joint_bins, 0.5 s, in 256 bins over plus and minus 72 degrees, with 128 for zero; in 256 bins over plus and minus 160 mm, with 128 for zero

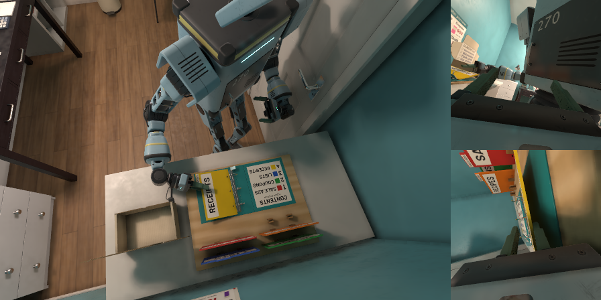R joints -22 15 42 103 107 -69 -5, 269 -427 869, 79 56 -25, -14 -23 -96, 30. L joints 1 12 -24 90 -54 100 -91, 170 34 920, -41 -77 50, -84 53 13, 110. Torso joints 504. Base. Camera 445 -497 1795, -25 27 -93, 70 72 2

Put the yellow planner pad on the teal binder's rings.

127 131 133 123 133 123 125 113 128 128 128 128 128 128 128 255 128 128 128 128
